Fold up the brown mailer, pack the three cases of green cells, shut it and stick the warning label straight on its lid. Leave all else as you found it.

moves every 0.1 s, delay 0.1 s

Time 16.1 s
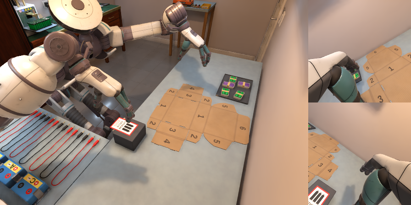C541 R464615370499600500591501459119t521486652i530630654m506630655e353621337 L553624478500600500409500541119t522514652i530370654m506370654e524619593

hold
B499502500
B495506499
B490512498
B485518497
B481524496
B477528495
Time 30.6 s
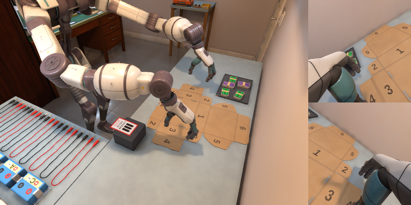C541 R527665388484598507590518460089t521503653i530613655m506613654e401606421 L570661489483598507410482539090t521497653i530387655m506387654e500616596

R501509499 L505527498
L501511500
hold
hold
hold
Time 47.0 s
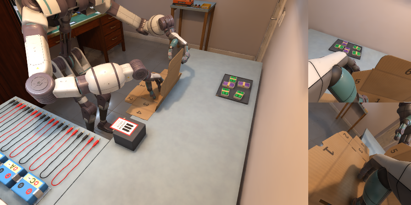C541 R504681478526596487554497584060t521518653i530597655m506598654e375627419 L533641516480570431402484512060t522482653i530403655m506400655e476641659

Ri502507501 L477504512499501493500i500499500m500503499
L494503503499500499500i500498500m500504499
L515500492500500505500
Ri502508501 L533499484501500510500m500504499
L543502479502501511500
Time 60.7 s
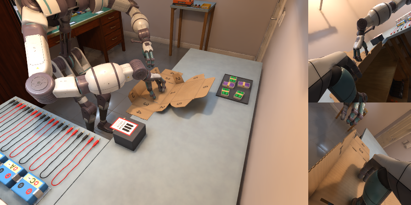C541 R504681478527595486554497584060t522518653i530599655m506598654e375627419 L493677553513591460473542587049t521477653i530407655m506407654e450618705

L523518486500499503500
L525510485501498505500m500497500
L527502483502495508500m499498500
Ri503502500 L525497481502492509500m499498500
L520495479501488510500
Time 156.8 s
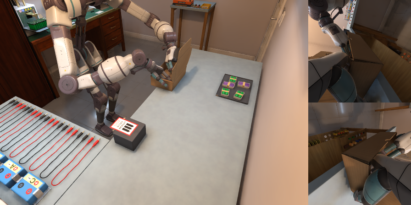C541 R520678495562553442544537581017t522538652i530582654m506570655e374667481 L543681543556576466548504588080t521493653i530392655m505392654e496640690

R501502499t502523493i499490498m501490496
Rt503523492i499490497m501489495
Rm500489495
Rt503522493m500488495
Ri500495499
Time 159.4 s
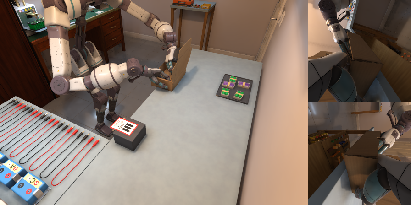C541 R520680494572557459547504588006t521544652i530573652m506569655e363668481 L543681543556576467547504588081t521493653i530391654m505392654e496640690

R502518497t502509497
R503519496i500501500
R503520496 Li506500501
R503522496i500501501
R503523496
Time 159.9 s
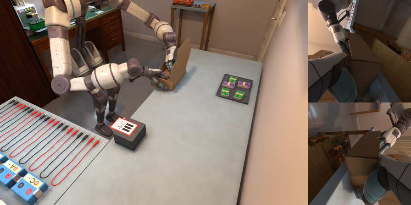C541 R519681494569560460548504588006t519544652i530573652m504569656e364667481 L543681543556576467547504588081t521493653i529391654m505392654e496640689

hold
R504518496t504508498 Li507501501
R504508496
R504501496e494503503
R504500496e494503504
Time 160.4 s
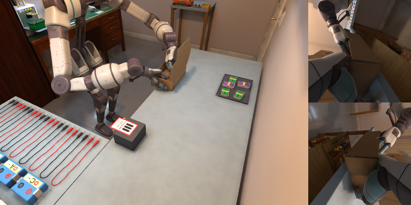C541 R519681494569561460548504588006t520544652i529573653m505569656e364668480 L543681543556576466547504588080t521493653i529392655m505392654e496640690

Li507500500
hold
Li507500500
Rt500505499m501494498 Lt500497500i502502500m500503500
R503501497t500501500m500499500 Lt500493500i500505500m500505500
Rt500499500m500501500 Lt500490500i500506500
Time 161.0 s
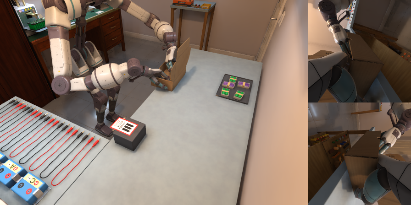C541 R519681494570559459548504588007t522545652i529573653m505570657e364668481 L543681543556576466547504588079t521492653i529392654m505393654e496640689

R503500497i500501500 Lt500495500m500505500
R503500498501499499500t499498500i500502500m500500499 L503510500t500496500i503506501m500505500
R503500499503499502500i500502500m500500499 L505506500503500497500t500497500i503506501
R503499500505499505500t500495500i500505500m500503499 L508502499502499496500m500503500
R504499501505500506500t500491500i500510501m501508498 L509499499501499495500
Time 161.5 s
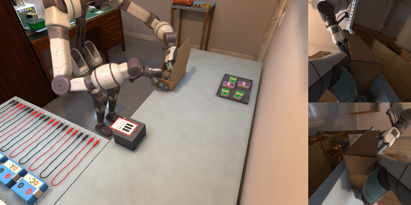C541 R520680493569560461547503588011t522543652i529575653m505573657e365667480 L543681542557575466548503587065t521483653i528394654m506401654e496640689

R504498502505500506500t500488501i500514502m501515498 L509496498501499495500
R502499503505500506500t500486501i500515502m501516499 L507493498500499495500i500505500
R503498501505500506500t500486501i500514501m500514500 L506492497t500498500i500501500m500501500
R506500498t500487500i500513500m500511500 L507496497500500498500t500501500m501500500
R510501496t500490500i500510500m500508500 L510500495t500501500i500501500m500499500
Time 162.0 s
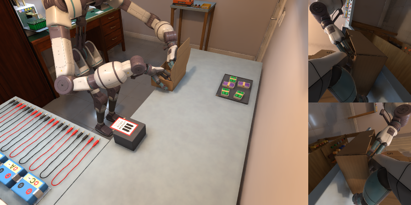C541 R522679494563570466547500588048t522525653i529595655m506592655e372665478 L548677541562571467547500588060t521481653i530400655m506402654e497640688

R511502494t500495500i500505500 L511503494500500500500t500501500m500499500
R509502495m500503500 L510502495
R505501497i500499500
Ri500498500 L501501499
Ri500497500
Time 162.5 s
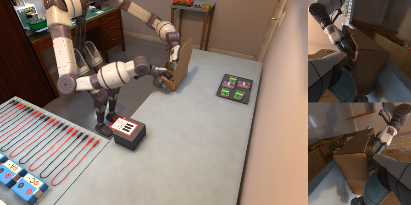C541 R526679492562571467547500588062t521518653i529602655m506598655e375664478 L552677539562571467547500588061t521482653i530401655m506401654e498639685

Ri500497500
R500502500
hold
Re498493491
Re497482478
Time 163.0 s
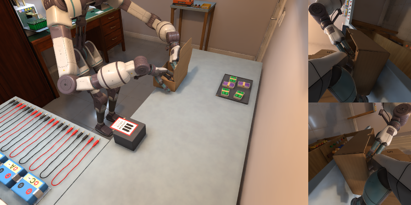C541 R526679492562571467547500588060t521518653i529599655m506599655e375663477 L552677539562571467547500588061t521482653i530401655m506401654e498640685

Re497473469
Re497470468
Re499469469
Re500468472
Re501469474
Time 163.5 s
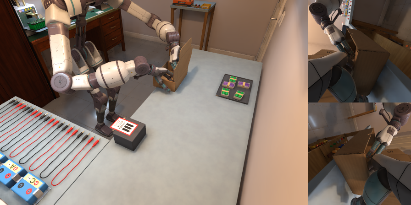C541 R526679492562570466548501588060t521518653i529599655m506599655e374649461 L552677539562571467547500588061t521482653i530401655m506401654e498640685

R500500499e502468476
Re503469477
Re504469479
Re505470481
Re505471483
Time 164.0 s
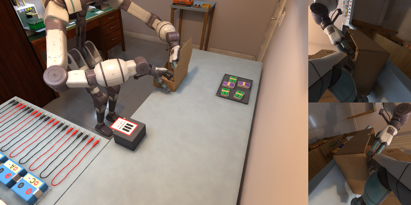C541 R526679492562571466547500588060t521518653i529599655m506599655e376633451 L552677539562571467547500588061t521482653i530401655m506401654e498640685

Re504479489
R499500500
hold
hold
hold
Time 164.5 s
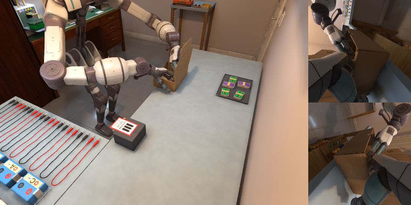C541 R526679492562571467547500588060t521518653i529599655m506599655e377628448 L552677539562571467547500588061t521482653i530401655m506401654e498640685

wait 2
B501499500
B502497500
B502495500
B503494500
R500501499 B503493500
